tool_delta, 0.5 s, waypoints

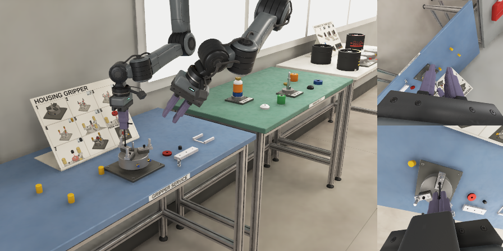R -253 558 1452, 1 100 0, 23 0 97, 4. L -53 381 1072, -55 82 15, -83 -55 -4, 22. Base. Camera 727, 0 36 93, 100 1 0

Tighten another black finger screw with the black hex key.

R500499501500500627499 L500499500 B500500500
